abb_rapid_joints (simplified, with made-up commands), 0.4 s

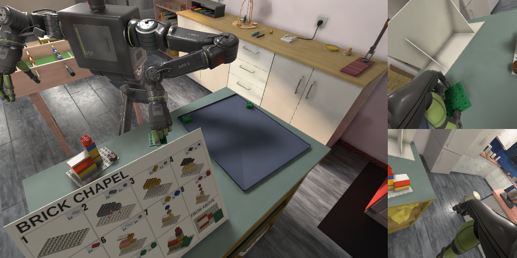R joints 109 47 -87 137 -105 92 -91, 379 -130 227, 0 0 -100, 100 0 0, 96, tips 15 -12 123, 21 106 124, 4 106 125, -13 107 122, -28 104 102. L joints 75 87 -88 139 42 -77 86, 367 345 78, 0 -1 -100, -90 -43 0, 35, tips 15 -12 112, 15 -81 112, 6 -44 64, -10 -43 57, -22 -42 51. Torso joints 419. Base. Camera 859 588 626, -71 -16 -69, -22 98 1
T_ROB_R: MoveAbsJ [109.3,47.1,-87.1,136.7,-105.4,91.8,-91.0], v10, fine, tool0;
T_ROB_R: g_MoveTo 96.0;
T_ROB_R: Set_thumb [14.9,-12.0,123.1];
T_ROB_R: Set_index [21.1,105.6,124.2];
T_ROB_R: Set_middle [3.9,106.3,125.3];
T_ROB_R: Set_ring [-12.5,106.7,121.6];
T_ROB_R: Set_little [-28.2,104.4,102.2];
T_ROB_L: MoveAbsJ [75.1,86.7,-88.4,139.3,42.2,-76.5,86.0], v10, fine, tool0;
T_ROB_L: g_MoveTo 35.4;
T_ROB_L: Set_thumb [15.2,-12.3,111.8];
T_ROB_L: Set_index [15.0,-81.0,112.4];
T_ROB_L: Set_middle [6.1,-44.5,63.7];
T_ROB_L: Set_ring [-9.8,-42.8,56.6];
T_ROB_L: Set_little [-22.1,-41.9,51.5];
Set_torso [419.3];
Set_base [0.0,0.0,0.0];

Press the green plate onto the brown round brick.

T_ROB_R: MoveAbsJ [109.2,47.2,-87.1,136.9,-105.5,91.8,-90.8], v10, fine, tool0;
T_ROB_L: MoveAbsJ [77.8,63.5,-88.9,135.2,45.5,-101.7,112.8], v300, fine, tool0;
T_ROB_L: g_MoveTo 20.4;
T_ROB_L: Set_thumb [16.7,-38.3,104.6];
T_ROB_L: Set_index [18.9,-56.0,103.5];
T_ROB_L: Set_middle [6.1,-44.5,64.3];
T_ROB_L: Set_ring [-9.8,-43.1,57.3];
T_ROB_L: Set_little [-21.6,-41.4,51.9];
Set_torso [420.2];
